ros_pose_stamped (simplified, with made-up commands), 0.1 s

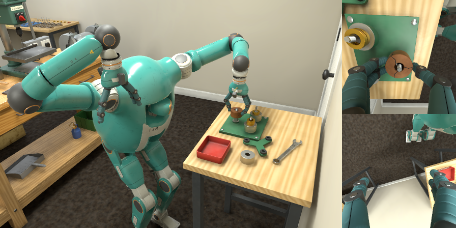R 280 -299 1161, 0 0 -100, 0 100 0, 126, tips 0 -75 146, 12 74 147, -12 74 147. L 379 288 930, -2 1 -100, -97 -24 1, 47, tips 0 34 145, 12 -31 146, -12 -30 146. Base. Camera 957 -749 1591, -61 62 -50, 73 68 -5
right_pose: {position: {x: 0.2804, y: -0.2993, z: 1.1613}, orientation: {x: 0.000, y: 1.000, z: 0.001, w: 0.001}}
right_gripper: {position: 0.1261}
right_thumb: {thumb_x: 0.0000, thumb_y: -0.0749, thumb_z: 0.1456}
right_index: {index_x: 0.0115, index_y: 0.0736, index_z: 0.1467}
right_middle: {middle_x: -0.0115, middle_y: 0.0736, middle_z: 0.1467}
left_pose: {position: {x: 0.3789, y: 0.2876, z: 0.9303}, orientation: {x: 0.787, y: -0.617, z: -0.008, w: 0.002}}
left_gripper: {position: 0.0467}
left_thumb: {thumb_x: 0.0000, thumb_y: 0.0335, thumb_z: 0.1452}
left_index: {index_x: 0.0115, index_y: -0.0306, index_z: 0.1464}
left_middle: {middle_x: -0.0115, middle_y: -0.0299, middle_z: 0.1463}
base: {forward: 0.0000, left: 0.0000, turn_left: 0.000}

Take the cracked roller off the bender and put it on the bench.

right_pose: {position: {x: 0.2804, y: -0.2995, z: 1.1610}, orientation: {x: 0.000, y: 1.000, z: 0.001, w: 0.001}}
left_pose: {position: {x: 0.3803, y: 0.2873, z: 0.9573}, orientation: {x: 0.787, y: -0.617, z: -0.007, w: 0.002}}
left_gripper: {position: 0.0322}
left_thumb: {thumb_x: 0.0000, thumb_y: 0.0052, thumb_z: 0.1363}
left_index: {index_x: 0.0115, index_y: -0.0100, index_z: 0.1410}
left_middle: {middle_x: -0.0115, middle_y: -0.0104, middle_z: 0.1411}
